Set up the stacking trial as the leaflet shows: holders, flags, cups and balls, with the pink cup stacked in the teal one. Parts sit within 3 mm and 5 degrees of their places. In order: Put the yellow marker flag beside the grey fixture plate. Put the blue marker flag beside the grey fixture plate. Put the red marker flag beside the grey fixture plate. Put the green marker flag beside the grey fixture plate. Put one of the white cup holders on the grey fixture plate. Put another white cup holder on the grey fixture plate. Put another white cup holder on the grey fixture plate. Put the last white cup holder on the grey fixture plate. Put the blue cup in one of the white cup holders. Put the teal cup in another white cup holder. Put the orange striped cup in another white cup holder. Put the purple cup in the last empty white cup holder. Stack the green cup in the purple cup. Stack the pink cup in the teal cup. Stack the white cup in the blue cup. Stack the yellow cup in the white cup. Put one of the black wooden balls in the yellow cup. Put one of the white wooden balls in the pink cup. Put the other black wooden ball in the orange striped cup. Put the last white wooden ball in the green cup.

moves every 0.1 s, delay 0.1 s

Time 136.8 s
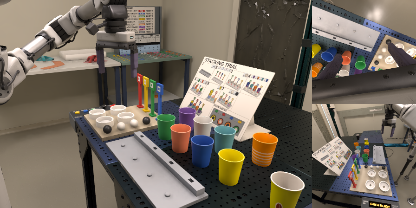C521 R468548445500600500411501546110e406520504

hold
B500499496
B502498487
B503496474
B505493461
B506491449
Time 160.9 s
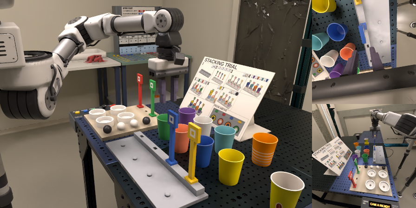C521 R506564437502600499413501450028e428520483

R488502553
R491509553500500501500
R493512553500500501505
R495514553
R495514553501500500500
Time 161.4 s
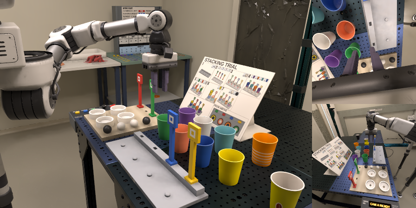C521 R501567462501600498413500450028e416527485

R494513553e484501499
R492511553501500500497e485494497
R489506553e487498498
R486502553
R484499553
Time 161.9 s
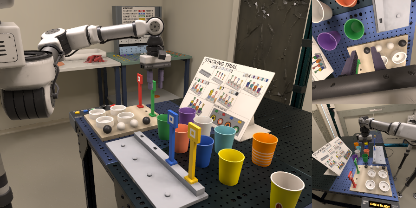C521 R496572494501600499413500450030e407530485

R484497552
R485496552
R485496552
R486496552
R486496553
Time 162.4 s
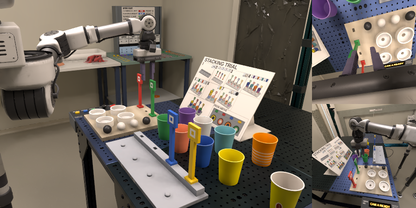C521 R488570523501600499413501450030e408531486

R487496553
R487496553
R487497551
R488498550
R491501541502500501500
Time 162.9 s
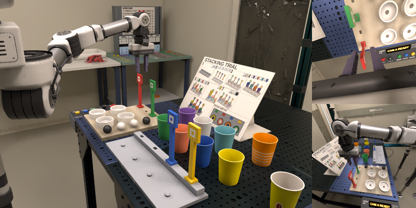C521 R481569549502600498413501450030e417531486

R494503529
R497503516
hold
hold
hold
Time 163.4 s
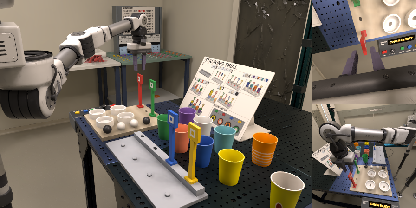C521 R478570559501600500413501450030e429532486

R501500500
hold
R501503500
R500510500
R500519500
R500526501
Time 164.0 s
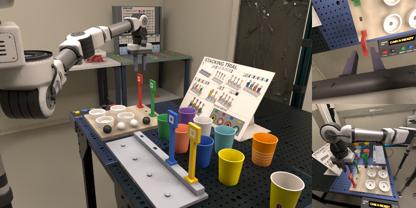C521 R479573559501600500413501451030e428534487

R500527501
R500523500
R500515499
R500507500
R500502500
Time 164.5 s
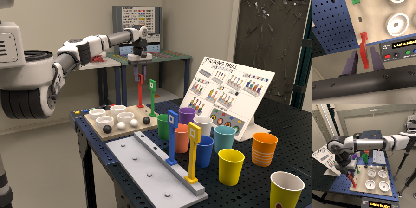C521 R479584559501600500413501450030e425539488

R500500500
R499500500500500500470
hold
hold
hold
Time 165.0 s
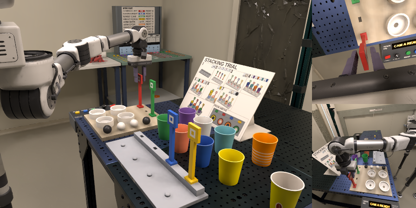C521 R478584559501600500413501450030e425539488

hold
hold
hold
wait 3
R500491500
R501483498
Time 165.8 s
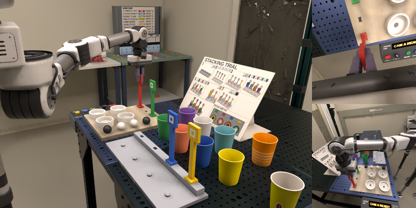C521 R478584559501600500413501450009e425539488

R502479487
R504480473
R505481460
R507484451
R507488447
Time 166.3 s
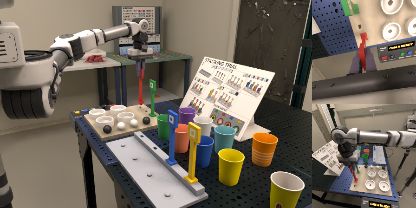C521 R480574546501600501413501450009e412533486

R507490447
R508491447
R508492446498500500500
R508493446
R508493446
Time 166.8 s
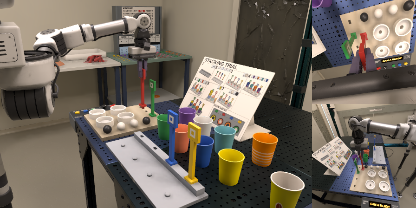C521 R484569520501600501413501451009e403530484

R509493446
R509495446
R509498446
R510500446
R512502447
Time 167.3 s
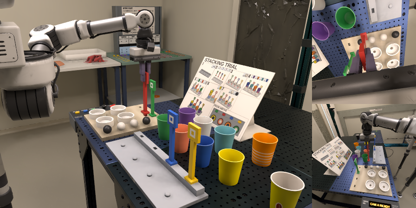C521 R488566489500600500413500450009e400526483

R513505447
R512507447
R513508448
R512509449
R512511453
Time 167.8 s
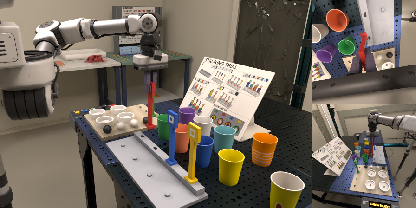C521 R494569463500600500413500450009e407523483

R509511465
R505509477
R503505489
R501502496
hold
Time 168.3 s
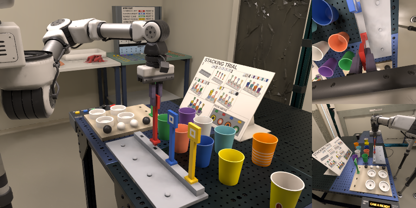C521 R498574446500600500413500450009e416522483

hold
hold
R500502500
R500504500
R500505500
R500505500
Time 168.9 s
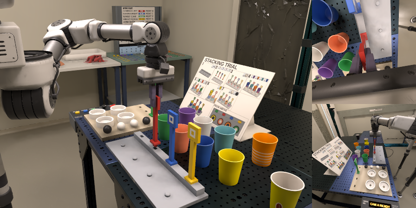C521 R498575446500600499413500451009e416522484

R500505500
R500505500
R500505500
R500504500
R500504500
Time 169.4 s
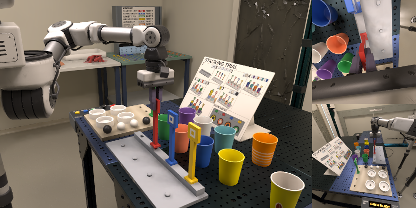C521 R498578446500600499413500450009e416523484

R500505500
R500505500
R500504500
R500503500
hold
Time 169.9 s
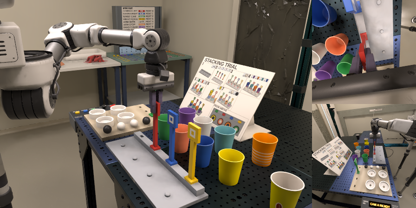C521 R498580446500600499413500450009e416524484

hold
R500500500
hold
hold
hold
R500500500500500500519
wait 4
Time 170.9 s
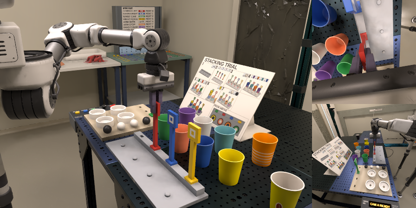C521 R498580446500600499413500450010e416524484

hold
R500497500
R500489500
R499479502
R496468507
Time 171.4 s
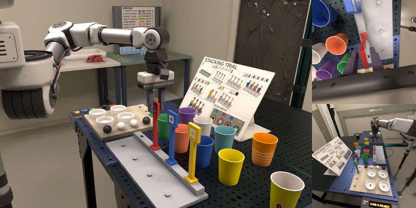C521 R498577446500600500413500451028e416522484

R492465516
R489473530
R490484542500500500505
R494493550
R498498552
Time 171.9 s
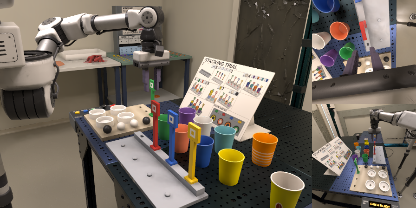C521 R494563461501600499413500451028e407522483

R500501553
R501502553501500500497
R502503553
R502505553
R502506553
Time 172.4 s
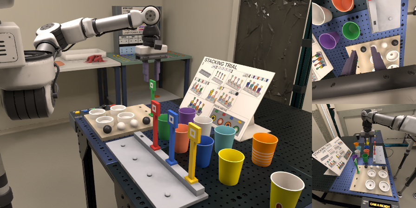C521 R494564487501600499413500451033e406526484

R501505553
R501505553
R500506552
R500507550
R501508545
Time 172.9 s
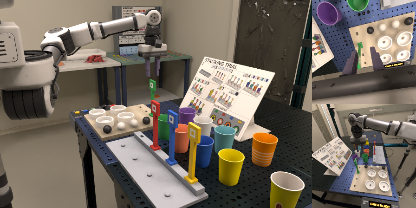C521 R494567518501600499413500451030e414530486

R501509532
R501508519
R501505509
hold
hold
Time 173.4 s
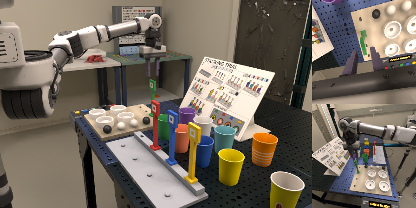C521 R495570531501600499413501451030e418531486

hold
R500508499
R500517499
R501525500
R500527500
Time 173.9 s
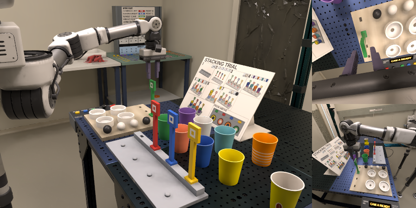C521 R495574530501600500413501451030e417533487

R500524500
R500516500
R500508500
hold
hold
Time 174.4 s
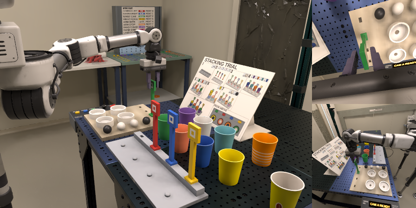C521 R495584531501600500413501450030e416538488

R500500500500500500470
hold
hold
hold
hold
hold
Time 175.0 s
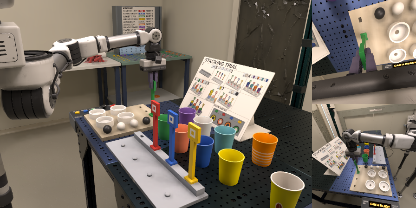C521 R495584531501600500413501450009e416538488

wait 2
R500492500
R500483498
R499476491
R497472482
R495472469
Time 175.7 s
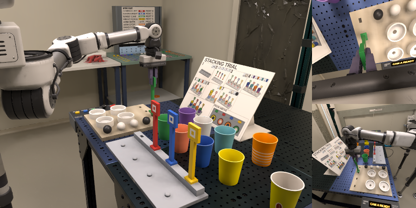C521 R495576528501600500413501450009e415533487

R494476458
R493483452
R492490450
R492497449
R492502449498500500500
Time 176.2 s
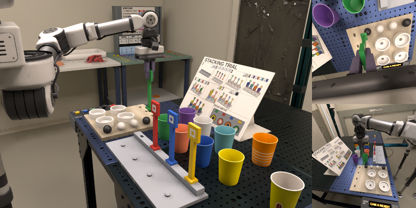C521 R491567504501600501413501451009e403528484

R493506448
R493509449
R493511451
R493512454
R495511465
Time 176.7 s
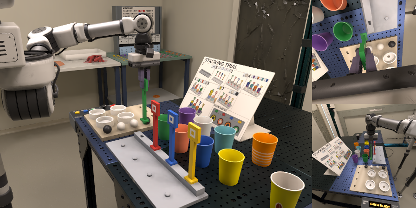C521 R487570480501600500413501451009e398528483

R497509478
R499506489
hold
hold
R500500500
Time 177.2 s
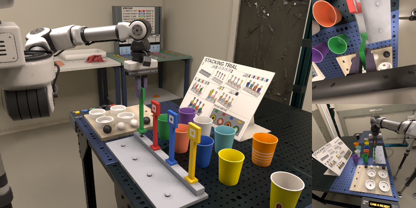C521 R485574469501600499413500450009e396529483

hold
R500502500
R500504500
R500505500
R500505500
R500506500
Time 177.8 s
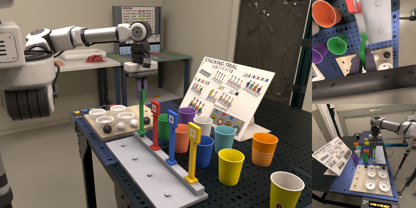C521 R485576469501600499413500450009e396530483

R500506500
R500505500
R500504500
R500505500
R500505500
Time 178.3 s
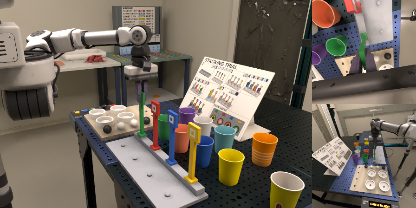C521 R485579469501600499413500450009e396531483

R500503500
R500500500
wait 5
R500500500500500500519
hold
hold
hold
hold
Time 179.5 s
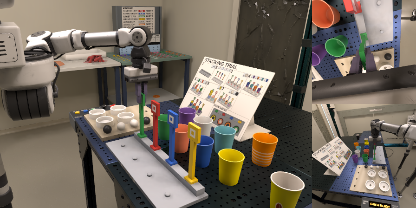C521 R485580469501600499413500450020e396532483

hold
hold
R500493500
R500484500
R498475503500501500500
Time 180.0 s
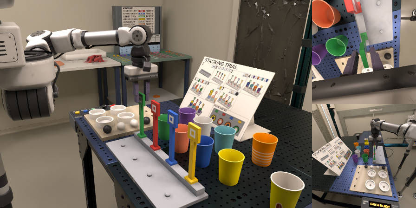C521 R485576469501600499413500450028e396530483

R495468506500503500500
R489469513500507500500
R482475520500512500500e484494493
R476485525500515500500e476492489
R472494526500517500540e473498489
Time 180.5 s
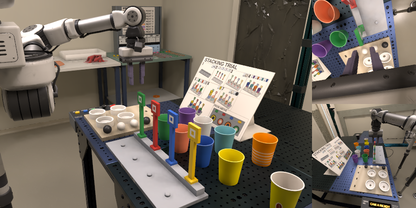C521 R478563477501600499406501466028e389525479

R470501525500518500540e472501488
R470507524500518500540e472501487
R470512523501517500540e474506488
R471515522501517500540e475504487
R471518521500518500538e477505487
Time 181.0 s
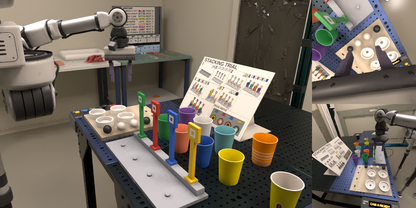C521 R462567490501600499400501498068e375527473

R472519521500518501500
R473521520500518501500
R475523519501518500500
R479528516501518500500
R483533512501517500500
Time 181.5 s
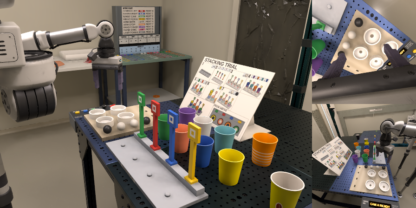C521 R448579501501600500405501532091e365538469

R487536509500517500500
R491537507500517500500
R494538505501514500500
R496539502501510500500
R498533501500506500500
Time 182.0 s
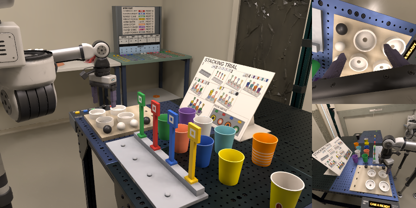C521 R443598504501600500416501555091e361548467

R499525500
R500515500
R500506500
hold
hold
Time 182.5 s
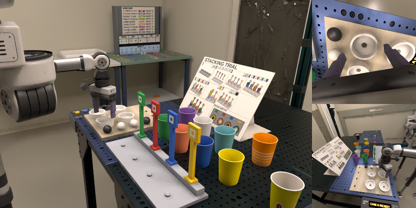C521 R443607504501600500419501558091e361554467

R500506500
R499513499
R499518499
R500519500
R500517500
